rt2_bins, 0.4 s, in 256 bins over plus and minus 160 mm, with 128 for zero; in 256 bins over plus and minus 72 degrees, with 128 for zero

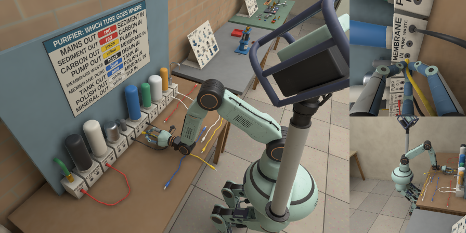R 605 111 852, 98 2 -18, -17 35 -92, 3, tips 0 -11 148, 7 5 146, -7 6 146. Base. Camera 48 754 1766, 37 -63 -68, -86 -51 0

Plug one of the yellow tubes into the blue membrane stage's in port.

0 133 127 127 128 128 123 255 128 128 128 128 128 128 128 128 128 128 128 128
